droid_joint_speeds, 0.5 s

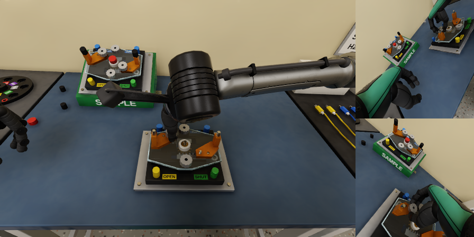R joints 112 48 -94 135 59 -93 99, 441 -99 76, 3 1 -100, 98 -21 3, 19, tips 14 30 124, 24 63 125, 6 64 125, -10 41 58, -21 40 52. L joints 41 67 -11 133 82 -82 10, 428 204 109, 0 0 -100, -77 64 0, 21, tips 15 -28 125, 24 -65 126, 6 -64 126, -10 -40 66, -22 -39 60. Torso joints 180. Base. Head -16 32. Camera 176 -24 378, 69 -23 -69, -26 -96 6

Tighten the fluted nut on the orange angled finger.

[-0.01, -0.09, 0.01, -0.05, 0.02, -0.14, 0.19, 0.95, -0.001, -0.013, 0.004, 0.000, 0.005, 0.001, 0.000, 0.005, 0.003, -0.002, 0.004, -0.005, -0.001, 0.002, -0.002, 0.00, 0.00, 0.00, 0.00, 0.00, 0.00, 0.00, 0.78, 0.000, 0.000, 0.000, 0.000, 0.000, 0.000, 0.000, 0.000, 0.000, 0.000, 0.000, 0.000, 0.000, 0.000, 0.000, 0.000, 0.000, 0.000, 0.000, 0.00, 0.00]
